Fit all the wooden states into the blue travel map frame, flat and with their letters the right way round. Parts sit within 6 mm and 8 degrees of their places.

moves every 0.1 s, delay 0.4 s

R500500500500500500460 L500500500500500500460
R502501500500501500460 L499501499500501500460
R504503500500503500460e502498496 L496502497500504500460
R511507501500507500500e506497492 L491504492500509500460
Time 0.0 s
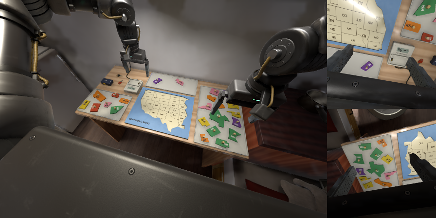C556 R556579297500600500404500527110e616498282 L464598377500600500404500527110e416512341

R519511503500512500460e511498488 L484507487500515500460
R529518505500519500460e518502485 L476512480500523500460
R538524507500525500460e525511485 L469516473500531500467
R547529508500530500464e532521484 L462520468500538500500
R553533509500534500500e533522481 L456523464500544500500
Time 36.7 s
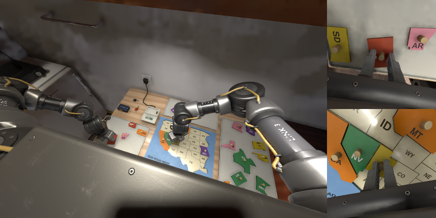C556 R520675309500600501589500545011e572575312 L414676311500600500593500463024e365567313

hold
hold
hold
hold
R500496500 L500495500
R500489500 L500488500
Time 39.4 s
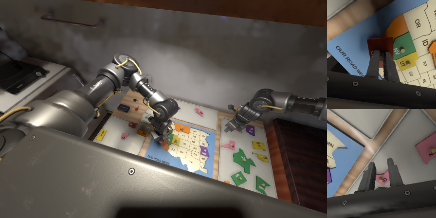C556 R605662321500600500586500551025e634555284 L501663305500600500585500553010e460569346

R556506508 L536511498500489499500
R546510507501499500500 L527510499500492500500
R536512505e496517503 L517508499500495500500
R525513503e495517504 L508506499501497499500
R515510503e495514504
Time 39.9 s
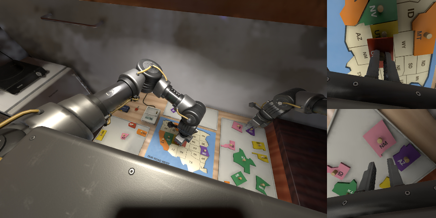C556 R638664325500600500584500554025e640556276 L529665304500600500565500576010e484570337

R507506502500500499500 L500501500
hold
hold
hold
R500504500 L499505499
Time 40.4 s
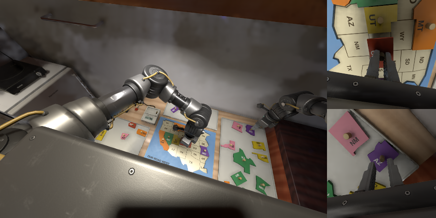C556 R652669327499600500584500554025e638562278 L535668303500600500560500580010e489573332

R499508500 L498510499
R498512500 L498513499
R499511500 L499511500
R500511499 L500509500
R500509499 L500507500
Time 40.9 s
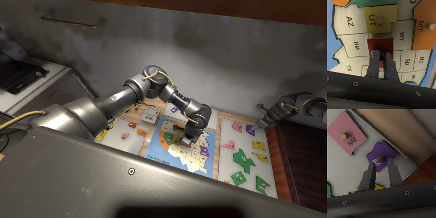C556 R652670327500600500584500554025e637563279 L535669303500600500560500580010e489573333

R499508500 L499506500
R500506500 L497506501
hold
R500501500
hold
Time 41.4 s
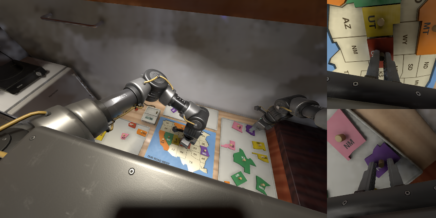C556 R652675327500600500584500554025e635567280 L535674303500600500560500580010e489577331

hold
R500500500500500500476 L500500499500500500514
hold
hold
L500500500
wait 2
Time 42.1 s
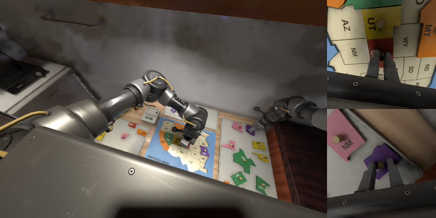C556 R652677327500600500584500554025e635569280 L534675303500600500560500580010e488578331

R499495500 L500496500
R499487500 L500489500e503489502
R498478500 L498480500
R495472498 L494475500500501500500
R488472496 L487475501500502500500
R478476494 L477479502500503501500
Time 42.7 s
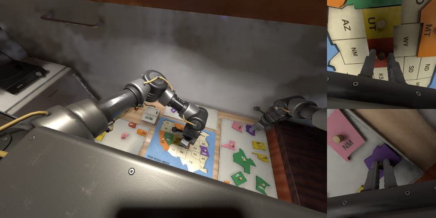C556 R652676327500600500584500554010e635568280 L534675303500600500560500580024e488578331

R466484492499499500500 L466485504500505501500
R455490490 L454491505499507500500
R445495487 L444496507500509500500
R437498485 L435499507500510500500e450497521
R432500483500499500500 L431500506500511500500e445496520
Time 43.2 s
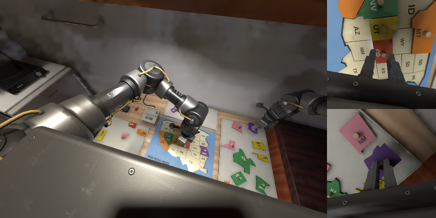C556 R646664326500600500584500554010e640559276 L528664304500600501562500579024e485570336

R430500483 L429500507500510500500e439496518
R430500482500499501500 L429500507500510501500
R430500483e482506522 L429500507500511501500
R430500483e477506527 L428500507499511501500
R431500483499499500500 L429500507499511500500
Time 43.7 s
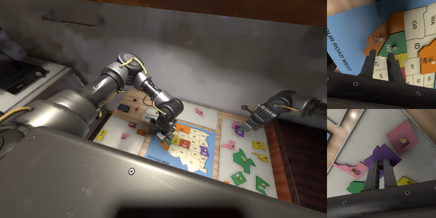C556 R619662319501600500583499556010e641557274 L500662306501600500573499568024e465568345

R430500483 L428500508500511500500
R430500483500499500500 L429500507500511500500
R431500483 L429500507500511500500
R431500482500499500500 L429500507500511500500
R431500483e441511535 L429500507501511500500e405493445
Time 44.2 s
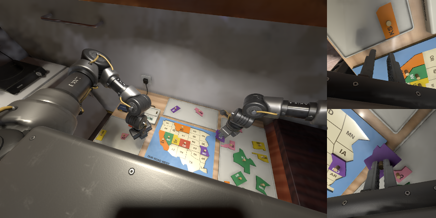C556 R585663311500600500583500556010e632560285 L466662310500600500584500554024e430567349

R430500483500499500500e435510533 L428500507500511501500
R432501483 L429501506500511501500
R434501484500499501500e430504524 L432502507500511500500
R441504485e432499519 L439504506501510500500
R449506487500499500500 L447507506501508500500
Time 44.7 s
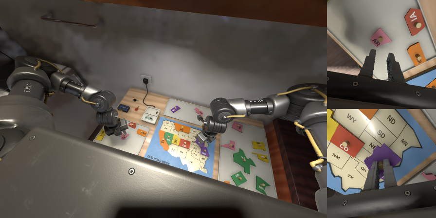C556 R553663303500600500582500558010e610566301 L433662313500600500592500538024e385564333

R458509490 L456510505500507500500
R466511492 L465512504500506500500
R476511494 L476512502
R486510496 L485510501500502501500
R493506498 L493507500500501501500
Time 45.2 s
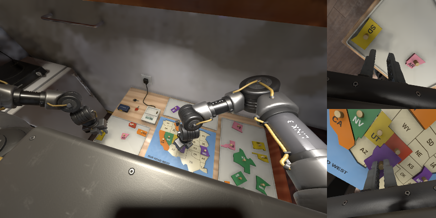C556 R524664296500600500581500559010e579568313 L404665317500600500597500523024e357558304

L498503501
hold
hold
R500500500
R500501500
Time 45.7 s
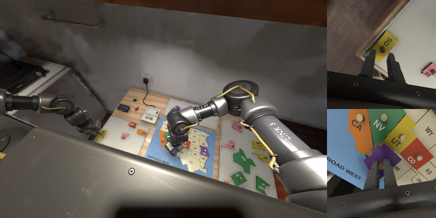C556 R515668293500600500581500559010e567574312 L394669317500600500598500519024e354557297

R500505500 L501503500
R501509500 L501507501
R501511500 L501510501
R501511500 L500511501
R500509500 L500510500
R500508500 L501509500
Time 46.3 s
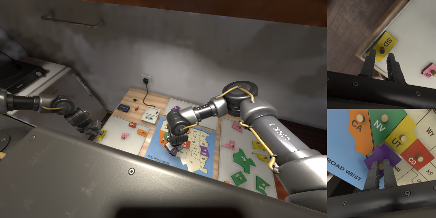C556 R515670294500600500581500559010e567574312 L394670318500600500598500518024e354557298

R499506499 L500508499
R500505500 L500506500
R500503500 L500503500
L501501500
hold
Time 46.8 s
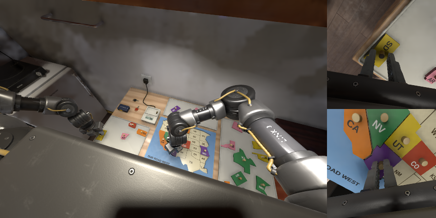C556 R515674294500600500581500559010e567578311 L394675318500600500598501518024e355559301

R500500500
hold
R500500500500500500514 L500500500500500499476
hold
L500500500500500500500
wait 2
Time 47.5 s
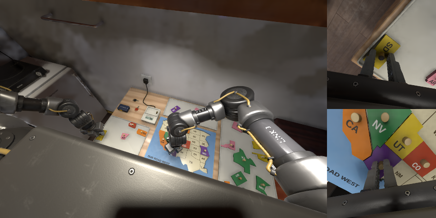C556 R515675294500600500581500559010e567579311 L394676318500600500598500518024e356560301

hold
R500496500 L500495500
R500489500 L500488500
R501481500 L502479500
R504475499 L505473499500499500500
R509475498 L513473499500497500500
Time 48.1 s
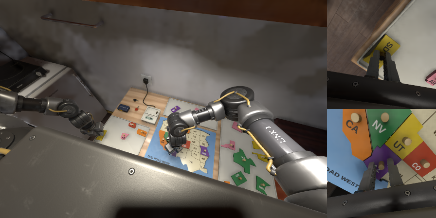C556 R515675294500600500581500559024e567579311 L394676318500600500598500518010e356560301

R516478498 L523477499500494500500
R524485498 L536484499500490500500
R533491497 L547490500500487500500
R541496495 L559495500499485500500
R546499493 L567498499499483500500
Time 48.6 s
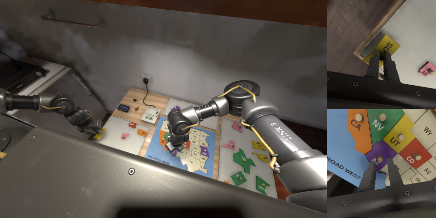C556 R516667293500600500581500559024e568573313 L396667318500600500598500520010e354557298

R549500492 L572500499500481500500
R549500490e549495487 L574500498500480500500e574518565
R548500488e548495484 L573500499500480500500
R548500486e548495481 L573499499500480500500
R547500483 L573500498500480500500
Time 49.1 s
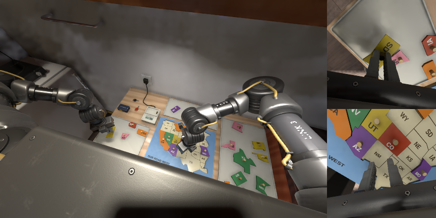C556 R530662292500600500581500559024e584569311 L416662318500600500593500537010e366562316

R546500480 L573500498500480500500
R546500477 L574499498500480500500e588504522
R545500475 L574499499500480500500e588494516
R544500472 L573499499500480500500e582492509
R543500470 L572500498500480499500e574495501
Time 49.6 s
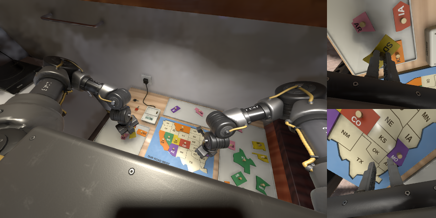C556 R555662286500600500581500559024e607567303 L454663317500600500575500567010e404569342

R541500467e550505444 L573500498500480499500e569502494
R541500464e550507432 L573500498500480499500e569498490
R541500461 L574499498500480500500e569492486
R541500459 L573499499500480500500e565493482
R539501458 L572500499500481500500e561500477
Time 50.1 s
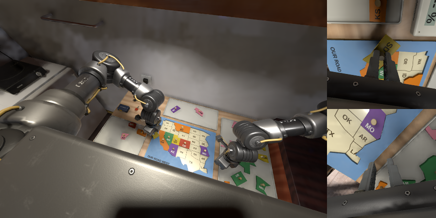C556 R576663274500600500581500559024e630567285 L488662316500600500549500587010e444568349

R537502458 L569501499500481499500e555505474
R533504461 L562503499501483499500
R529507465 L555506499501485499500
R524511471 L544509499501488499500
R519513478 L535511500500491499500
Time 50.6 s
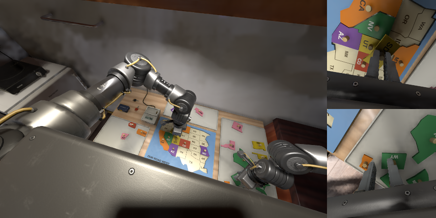C556 R595663256500600500581500559024e651567250 L523663316499600499518501598010e475567341

R513512484 L524511501500493499500
R508510491 L515509501
R504506495 L508506501501498500500
hold
hold
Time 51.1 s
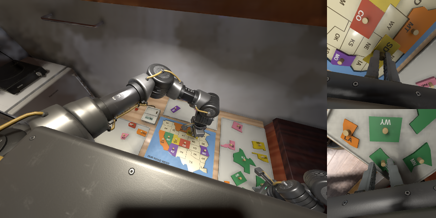C556 R608667240500600500581500559024e657562218 L548665315500600500495500600010e495571329

R500500500
hold
hold
hold
R499503500 L499505499
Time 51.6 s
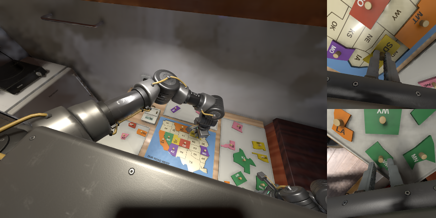C556 R611669237500600500581500559024e657562213 L553668315500600500491500600010e499573325

R498507500 L499510499
R498510500 L499513499
R499511500 L500511500
R500510500 L500510500
R500509500 L500508500
R499507500 L499506500
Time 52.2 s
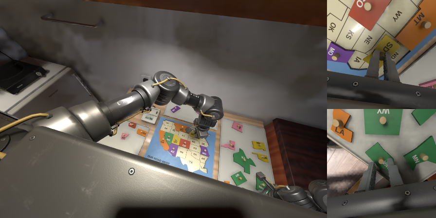C556 R611671237500600500581500559024e657563214 L552670315500600500491500600010e499574325

R500506500 L499505500
hold
L499502500
R499500500
hold
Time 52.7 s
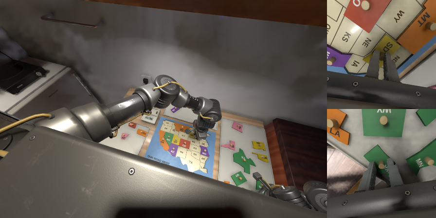C556 R610676237500600500581500559024e657565216 L552675315500600500491500600010e499577323

hold
R500500500500499500476 L500500500500500500514
hold
hold
hold
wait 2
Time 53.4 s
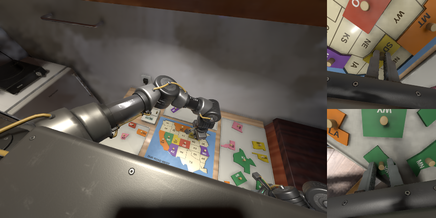C556 R611676237500600500581500559024e657566216 L552675315500600500491500600010e499577323

R499495500 L499496500
R499488500 L499489500
R498479502500502500500 L498480500
R496473505500504500500 L496475500
R491473511500508500500 L492475501
R484477518500513500500 L486479501
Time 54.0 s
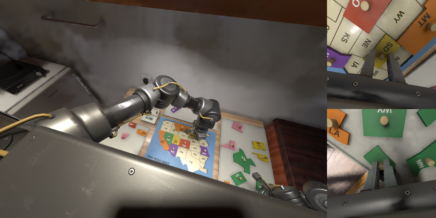C556 R610675237500600500580500559011e657566216 L552675315500600500491500600024e499577323

R476484529499520500500 L478485502
R468491539499527500500 L470491503
R461496547499533500500 L464496504
R456498551500538499500 L460499504e469494521
R454499553500540499500 L458500504e470489520
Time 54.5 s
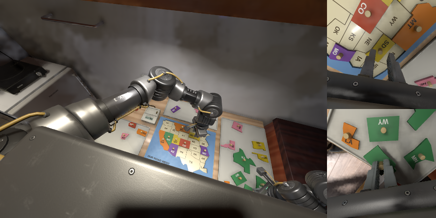C556 R606664242500600501587500549011e657562218 L548664315500600501491499600024e496571328

R451499554500542499500 L456499503e468490519
R449500556500543500500 L455499502e464496518
R448500555500543500500 L454500502e462500516
R448500556501544500500 L454501503e460500515
R448499554501544500500 L455500504e460499513
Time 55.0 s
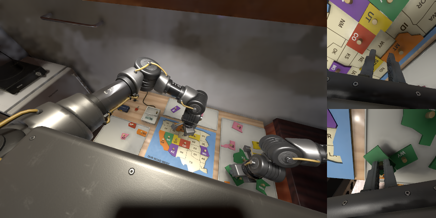C556 R587663264500600500600500494011e647570261 L531662317500600501491499600024e482568338

R448499552501544500500 L455500503e460497512
R447499551500544500500 L455500503
R447500550500544501500e445493532 L454500503
R447500549501543500500e445493528 L454500503
R447500549501543500500e445497523 L454500503
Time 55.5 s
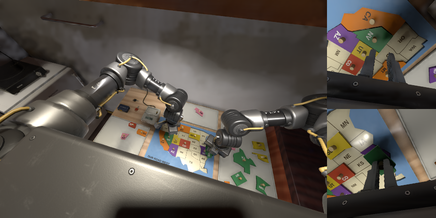C556 R563663291500600500572500431011e621569294 L509663318500600501491499600024e464568345

R446499547501543500500e446504517 L455500503
R447499545501543500500e444498515 L456500503
R449501543501541500500e442498512 L457502503
R452503540501539500500e446502507 L459504502
R458506536501534500500e451509502 L464507503e456509492
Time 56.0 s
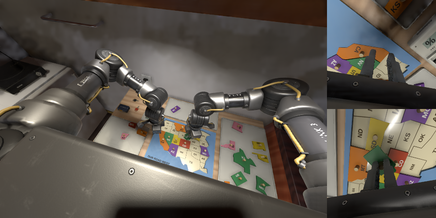C556 R538663314500600499509499400011e594567309 L488662320500600501491499600024e444566349

R465508530501529500500e456511499 L470510502
R473511523501522500500 L476513502
R480511517501517500500 L483513501
R488509510501510501500 L490510501
R494506506501506501500 L494507500
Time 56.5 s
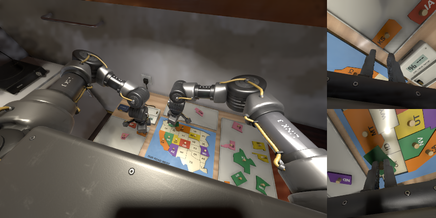C556 R515664333500600499448500415011e568569313 L469664321500600500491500600024e423567348

R498503502
hold
hold
R501505499 L501504500
R501510498 L502508501
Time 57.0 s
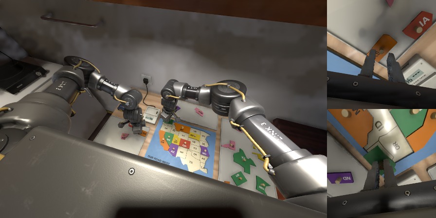C556 R507668340500600500431500428011e555573312 L462669322500600500491500600024e413571345

R501513498 L502511501
R501511499 L501511500
R500510500 L500510500
R500508500 L500510500
R499506500 L500508500
